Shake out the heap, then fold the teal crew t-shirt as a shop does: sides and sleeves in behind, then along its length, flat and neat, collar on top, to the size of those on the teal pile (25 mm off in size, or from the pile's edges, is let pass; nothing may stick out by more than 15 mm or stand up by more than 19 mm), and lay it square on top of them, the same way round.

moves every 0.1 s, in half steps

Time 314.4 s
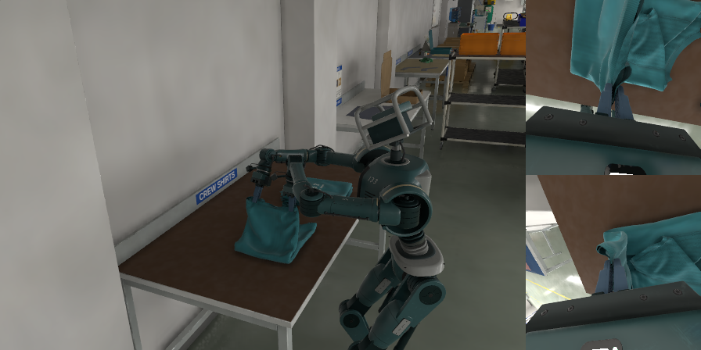C521 R481713702470587460537549579004e563680757 L522713681492600504545500589008e535669605

hold
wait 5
R499500497 L499500497 B499499500
R498500493 L498500493 B499497500
R496500492 L497500491 B498496500
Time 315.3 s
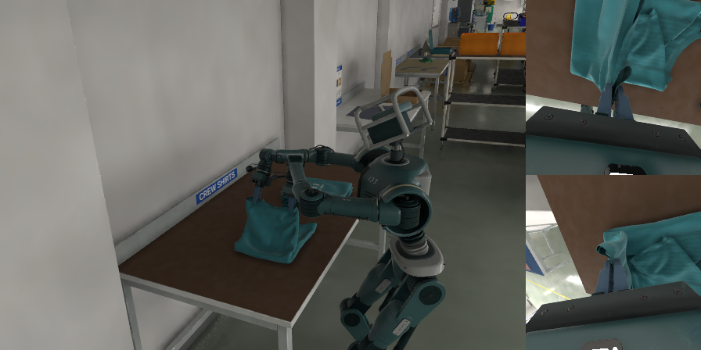C521 R481713702470587460537549579004e563680757 L522713681492600504545500589008e535669605

R495500490 L495500490 B498495500
R493500487 L493500489 B497494500
R492498485 L493500487 B497493500
R492500485 L492500485 B496492500
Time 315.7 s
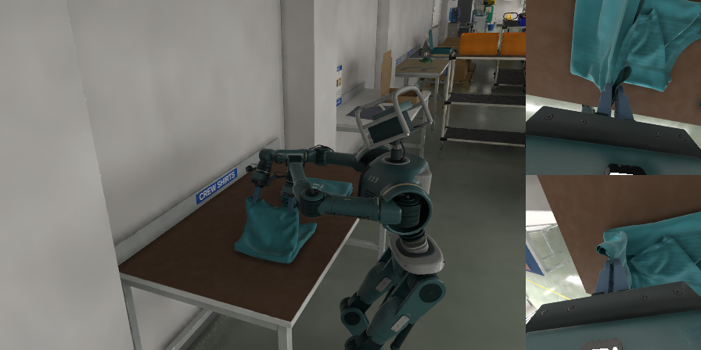C521 R481714702470587460537549579004e562680758 L522713681492600504545500589008e536669605

R493500483 L491500481 B496491500
R490500480 L490500480 B495490500
R488500479 L490500480 B495489500
R488500477 L488500477 B494489500
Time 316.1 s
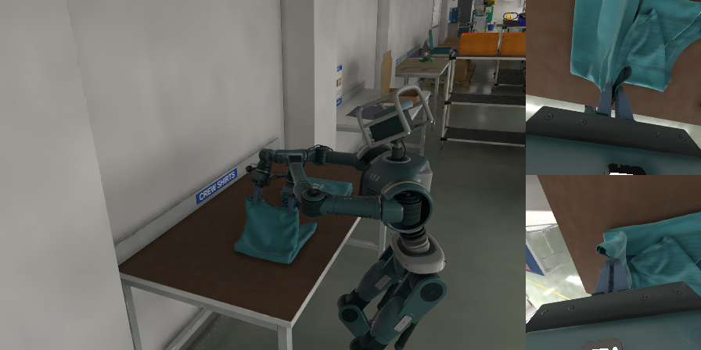C521 R481713702470587460537549579004e562680760 L522713681492600504545500589008e537669605

R489500476 L489500476 B494488500
R489500474 L488500473 B494487499
R488500473 L488498473 B494486499
R485500474 L486500472 B493486500
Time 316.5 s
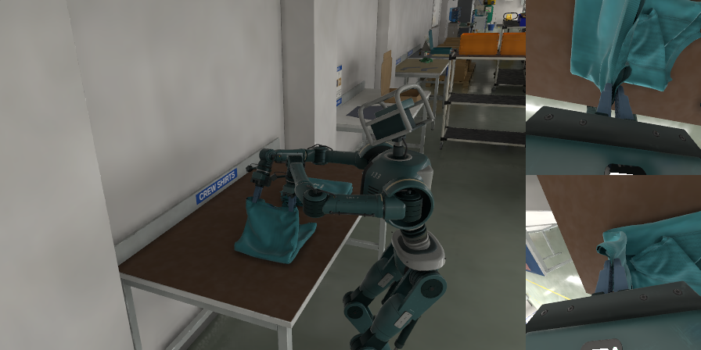C521 R481714702470587460537549579004e561680762 L522713681492600504545500589008e539670606

R486498471 L486500471 B493486500
R486498471 L486500471 B493485500
R484500470 L484500470 B493485500
R484500470 L484500470 B493484500
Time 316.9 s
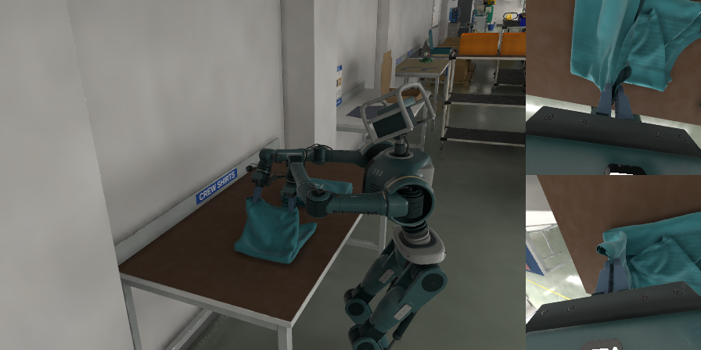C521 R481714702470587460537549579004e560680763 L522713681492600504545500589008e541670606

R484498470 L485498468 B492485500
R484500470 L484498470 B492484500
R485500468 L484500470 B493485500
R485500468 L486500471 B493484500
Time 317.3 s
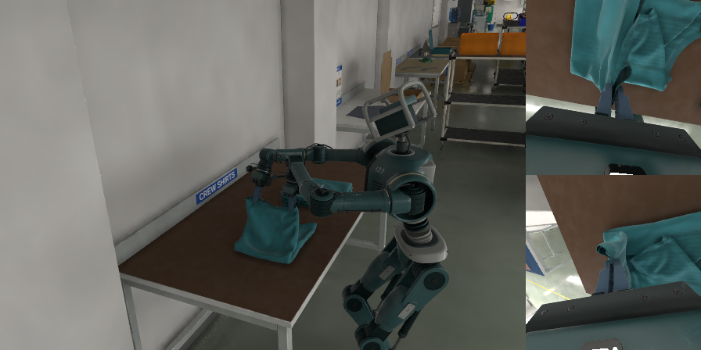C521 R481713702470587460537549579004e559680764 L522713681492600504545500589008e545670607

R484500470 L485500468 B493485499
R486498471 L486500471 B493485499
R486498472 L486500472 B493485500
R486502472 L486500471 B493486500
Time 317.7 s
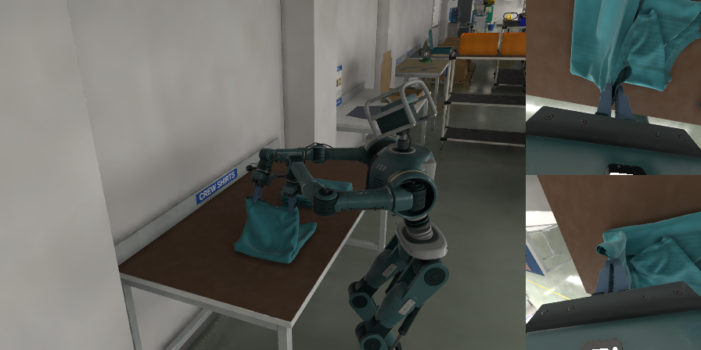C521 R481713702470587460537549579004e559679765 L522713681492600504545500589008e548670608

R488500473 L488500473 B493486500
R488498473 L488500473 B494487500
R487500475 L489500476 B494487500
R488500477 L488500477 B494489500
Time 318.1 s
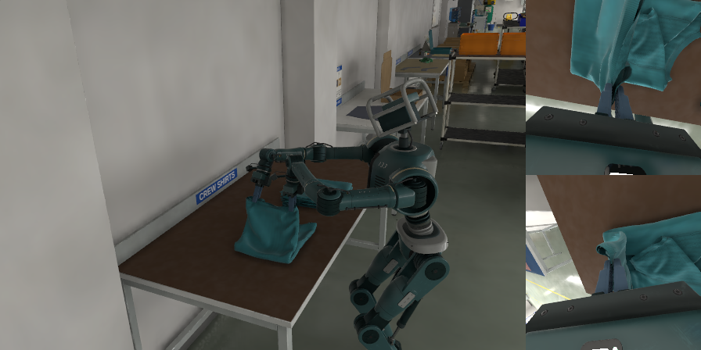C521 R481713702470587460537549579004e559679765 L522713681492600504545500589008e551671609

R490500478 L490500478 B495489500
R490498480 L490500480 B495490500
R489500482 L491500482 B496491500
R492500485 L492500485 B496492500
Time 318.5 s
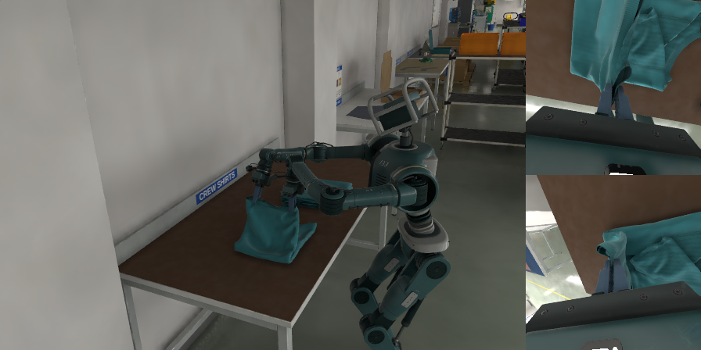C521 R481713702470587460537549579004e560678765 L522713681492600504545500589008e554671610

R494500486 L494500486 B497493500
R493500487 L493500487 B497494500
R495500490 L495500490 B497495500
R496500492 L496500492 B498496500
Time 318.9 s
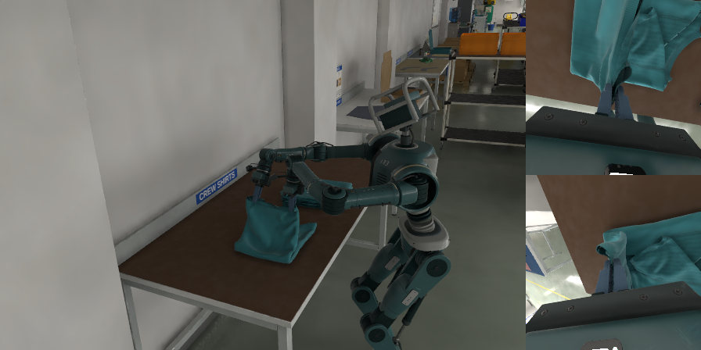C521 R481713702470587461537549579004e560678764 L522713681492600504545500589008e556671611

R497500495 L497500495 B499497500
B499498500
L499500497
hold
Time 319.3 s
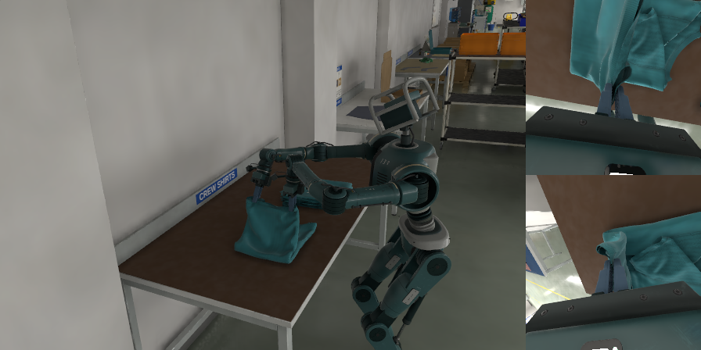C521 R481714702470587461537549579004e560678764 L522713682492600504545500589008e556671612

hold
hold
R500500500
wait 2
R506510514 L506510514497500501500
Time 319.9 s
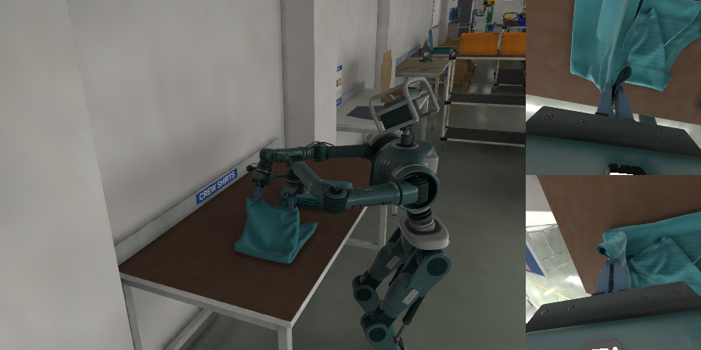C521 R481714702470587461537549579004e560678764 L522713681492600504545500589008e556671611

R512518527503500499500 L512518527495500503500
R514522536503500497500 L514522534492500504500
R514520534503500497500 L513522533492500504500
R515522532503500497500 L515522532492498504500
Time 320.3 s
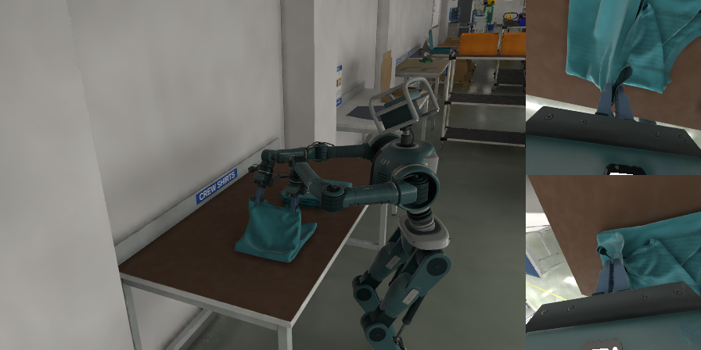C521 R484717708471588462538547580004e562680770 L524716687490600500545505589008e555672618

R515522532 L514522534492498504500
R514522534503498497500 L514522534492500504500
R513520533 L514522534492500504500
R513522531503500497500 L513522531494500505500
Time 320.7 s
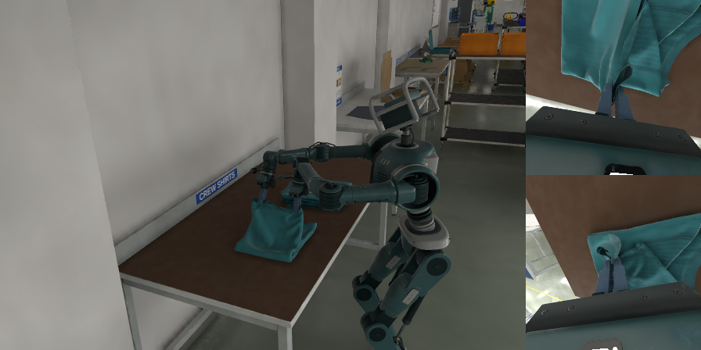C521 R487722716473589464538544581004e565682776 L528722695487599493544512589008e555673626

R515522532 L513522531494500505500
R514524528503500497500 L512522527495500503500
R510526522503500497500 L512526523495500503500
R509528518505500497500 L510528520495500503500
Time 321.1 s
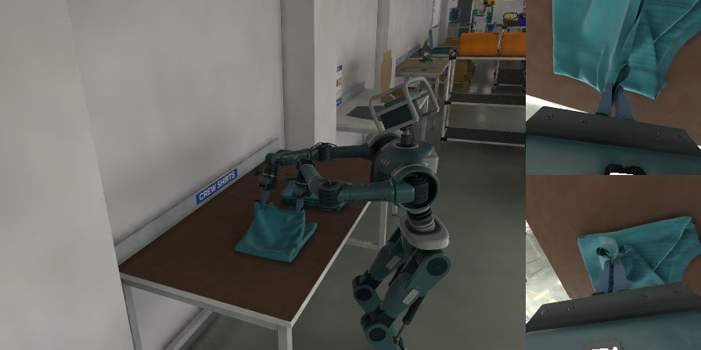C521 R490727721474590466539542582004e568684780 L530726700485598490544516588008e555674633

R510528520504500499500 L510528520495500503500
R510526522504500499500 L510526522495500503500
R510528522505500497500 L510526522
R510528520505500497500 L510526520497500503500
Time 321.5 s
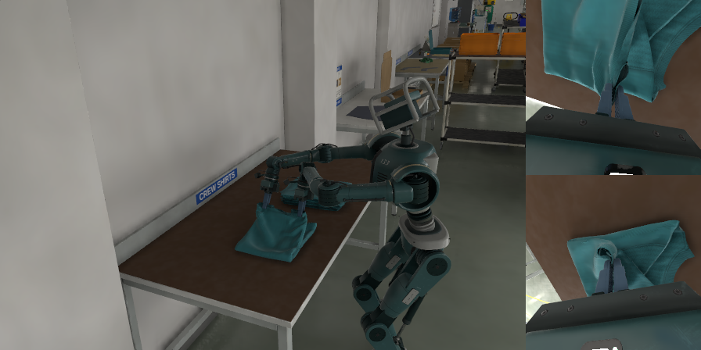C521 R492733726476592469540539583004e570686782 L533733705483598486544520588008e556677639

R510528520505500497500 L511528518495498503500
R509526519 L512528521495500503500
R509526519505500497500 L510526520495500503500
R510528520 L509526519
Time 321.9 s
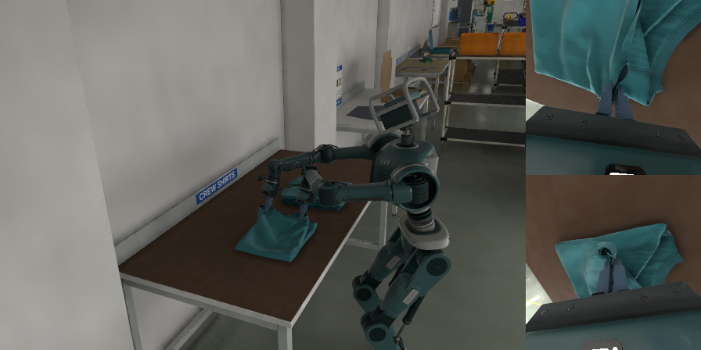C521 R494739730477593472540535584004e571688784 L535738709481597482543524587008e557679645

R510526520504502499500 L509526519496500501500
R507516513 L507516513497500501500
L503504505
hold
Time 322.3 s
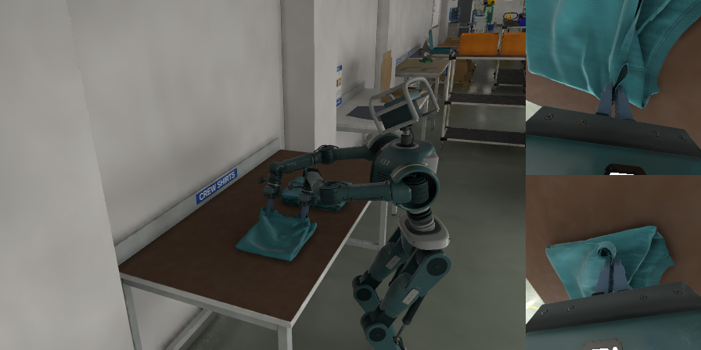C521 R496743733477594474541534585004e573689786 L536742712481596481542526587008e558681649

R500500500501500498500
hold
hold
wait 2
R502506507 L503506505
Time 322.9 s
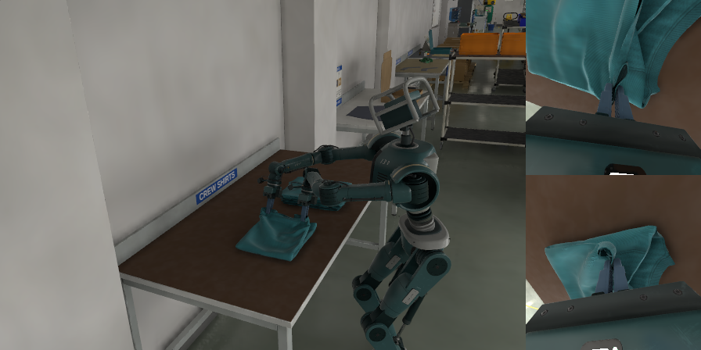C521 R496743733478594474542533585004e572689785 L536742712481596481542526587008e558681648

R505514512503500499500 L507514513
R508518515 L508516515
R507518517503500499500 L507516513
R507518517503500497500 L507516513
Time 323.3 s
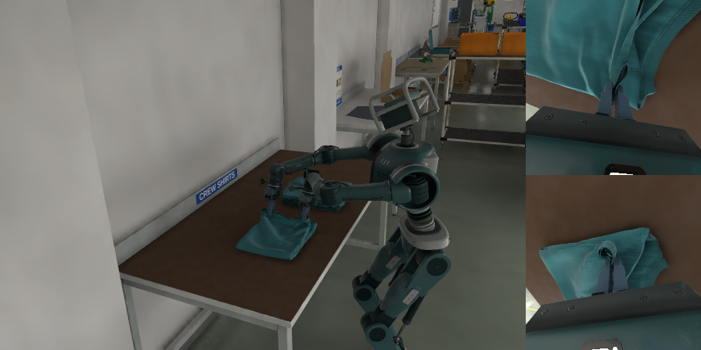C521 R497746735479594475542532585004e574690787 L537744714481596481542526587008e559682651

R508516515 L508516515
R508518513505500497500 L507516513
R507518513 L505516510503500499500
R505518512505500497500 L505516510505500497500
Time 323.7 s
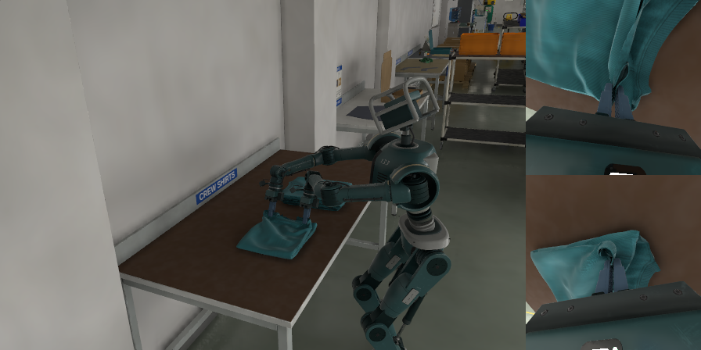C521 R499750739480596478542529586004e575691788 L539748717481596481542525587008e560684654

R505518512505500497500 L505516510505500497500
R504512508 L504510508
hold
hold
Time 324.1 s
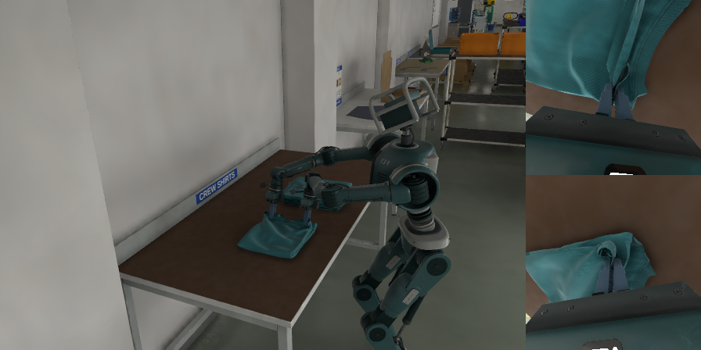C521 R499752740481596480542526587004e575691788 L540751719482597483543523587008e561686654

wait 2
R501500503504500499510 L499500502503500497500
R501502504508500496509 L501502503508500496506
R501502503509500497500 L503502503509500497500
R503502505512500495516 L503502505508500496510
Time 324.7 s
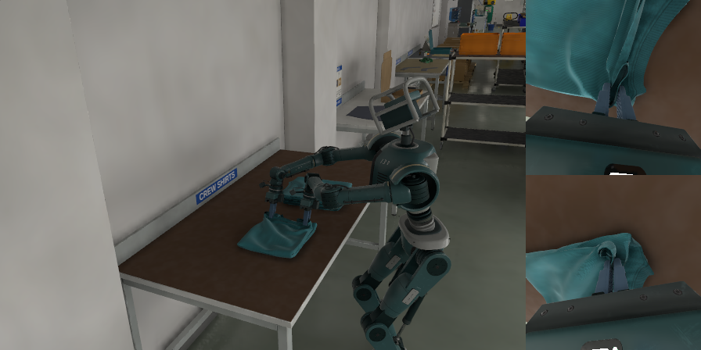C521 R499752741483597484543522588004e574691787 L540751719484598488543518588014e560686652

R505502506512500495500 L503502505508500496500
R502502507510502495522 L503502505509502497506
R503502505513502493500 L503502505512502495500
R505504506517500493512 L502504507513500493506
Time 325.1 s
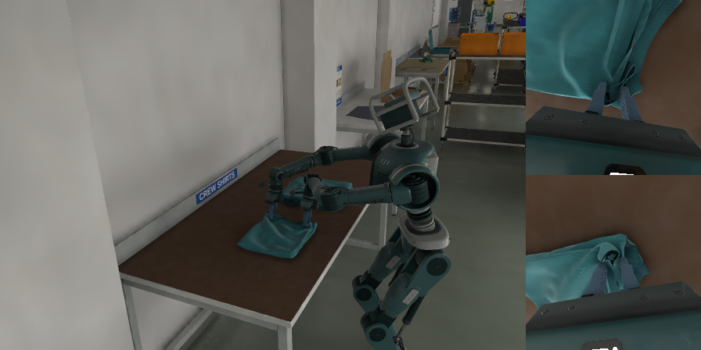C521 R500753742487599492544513589026e572689784 L540751720487599495544511589026e560688649

R504506508519500491500 L504504508515500492500
R504504508517502493500 L504504508515502492500
R503502505510502495500 L503504505510500495500
hold
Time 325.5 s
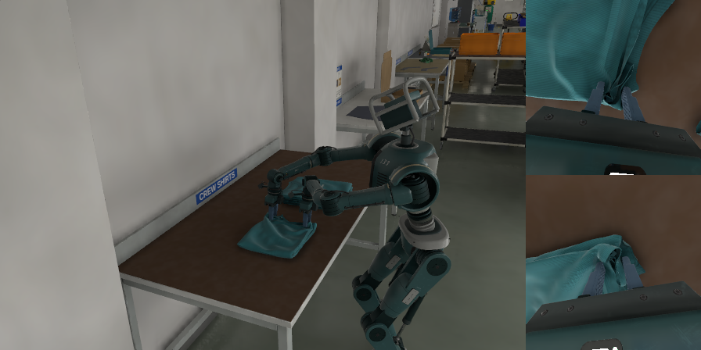C521 R501754744492600504545500589032e569688780 L541752722492600504545500589032e559690646

L500500500500500500500
hold
hold
hold
hold
